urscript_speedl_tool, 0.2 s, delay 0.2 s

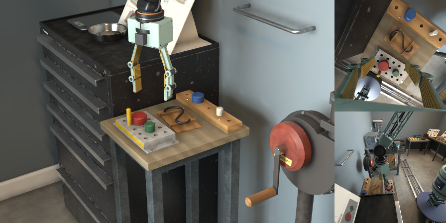R -73 755 1652, -1 100 -1, 83 1 -56, 110. Camera 858, -1 45 89, 100 3 0

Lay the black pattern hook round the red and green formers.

speedl(in_tool([0.156, 0.053, 0.064, 0.00, 0.01, 0.68]), a=5)
rq_move(26)
